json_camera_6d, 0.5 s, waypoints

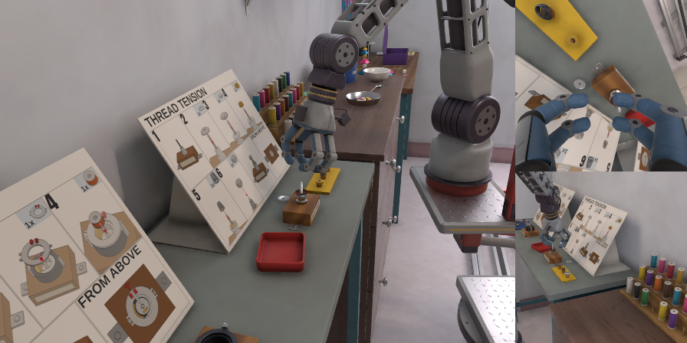R 97 -6 945, -23 94 24, 50 33 -80, 30, tips 19 -23 130, 18 23 131, -18 23 130, -18 -23 131. Base. Camera 484, -7 -91 -41
{"arm": {"position": [0.097, -0.006, 0.945], "rotation": [0.837, 0.065, 0.543, 0.495, 0.330, -0.803], "gripper": 0.030, "thumb": [0.019, -0.023, 0.130], "index": [0.018, 0.023, 0.131], "middle": [-0.018, 0.023, 0.130], "ring": [-0.018, -0.023, 0.131]}, "base": [0.000, 0.000, 0.000]}

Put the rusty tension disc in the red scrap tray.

{"arm": {"position": [0.076, 0.029, 0.907], "rotation": [0.823, 0.064, 0.564, 0.519, 0.316, -0.794], "gripper": 0.030, "thumb": [0.019, -0.023, 0.130], "index": [0.018, 0.023, 0.131], "middle": [-0.018, 0.023, 0.130], "ring": [-0.018, -0.023, 0.130]}, "base": [0.000, 0.000, 0.000]}
